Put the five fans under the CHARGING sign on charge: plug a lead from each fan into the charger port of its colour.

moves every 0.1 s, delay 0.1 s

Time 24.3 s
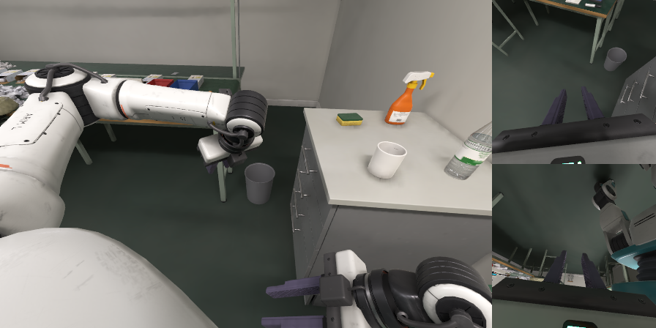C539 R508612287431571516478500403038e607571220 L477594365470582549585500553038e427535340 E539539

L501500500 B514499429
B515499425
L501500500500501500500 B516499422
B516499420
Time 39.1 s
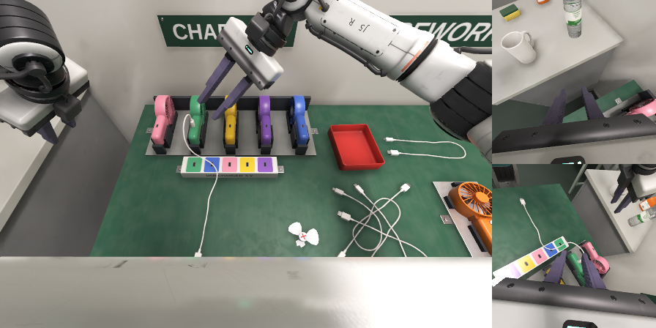C558 R475588340438576480428455552038e574549306 L398589326445582519533500594038e373529270 E500558

R497499470515470504500
R497499469514470504500
R497499469514470505500
R497500470513470506500
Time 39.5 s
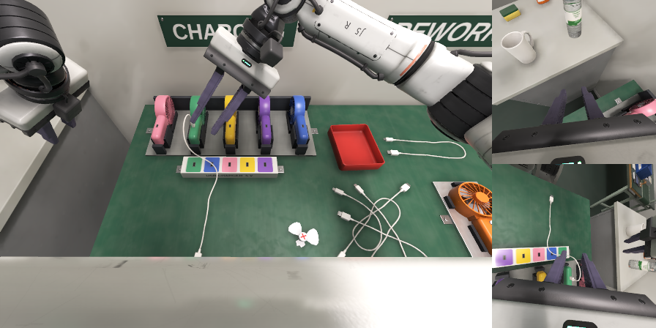C558 R474588326445578472418443504038e573550306 L398589326445582519533500594038e373529270 E500558

R497500470512469507500
R497500470512469508500
R498501469512470509500
R498502469511470509500
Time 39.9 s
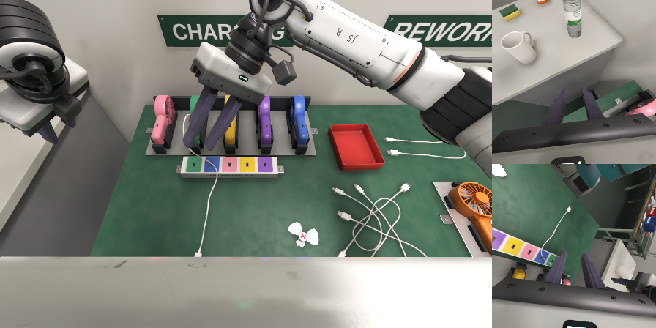C558 R473588313451579463434438457038e571552306 L398589326445582519533500594038e373529270 E500558

R498502470511469509500
R497503471510469511500
R497505471509470511500
R498508471509470512500
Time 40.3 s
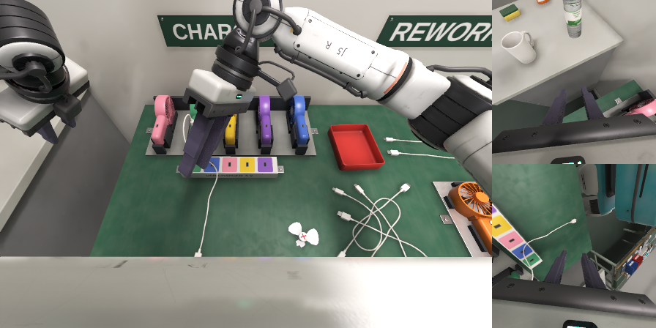C558 R472589300458578454472441425038e568556305 L398589326445582519533500594038e373529270 E500558

R498510471509469513500
R498513473508470513500
R498515476507470513500
R499519479506470514500
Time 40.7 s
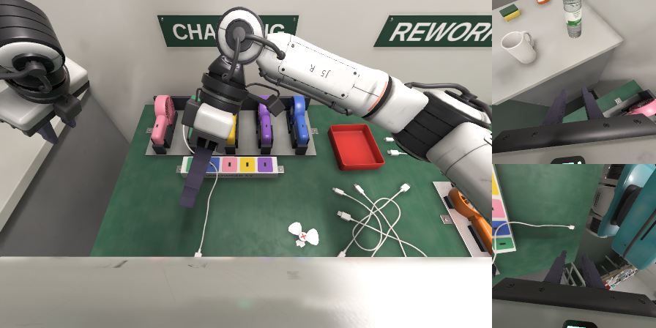C558 R471594288466577447520450415038e564561304 L398589326445582519533500594038e373529270 E500558

R500523483505470515500
R500526488505471516500
R501527492505471516500
R501528493504471517500
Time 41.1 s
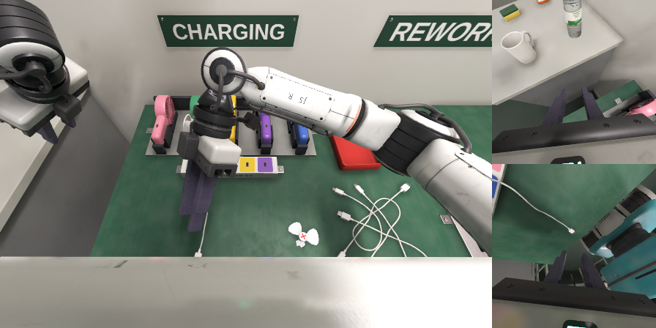C558 R471604281474575439565467432038e559568301 L398589326445582519533500594038e373529270 E500558

R500528493503471518500
R500527492503472518500
R500525493503475516500
R500521494502482512500
